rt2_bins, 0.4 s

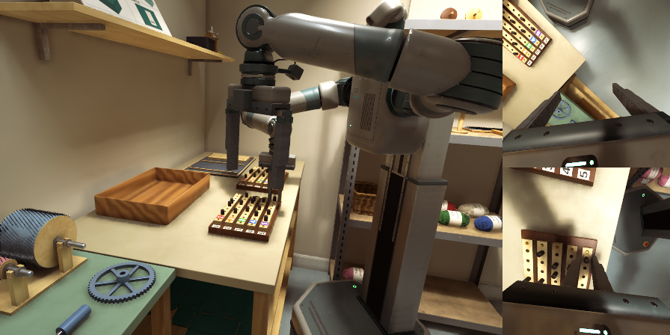R 429 -4 833, 0 0 -100, -92 38 0, 25. L 603 460 1065, 0 -1 -100, -50 87 0, 128. Base. Camera 708 1022 1229, -17 -95 -26, -99 16 5

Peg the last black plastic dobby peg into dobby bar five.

0 128 128 140 128 128 128 206 128 128 128 128 128 128 0 128 128 128
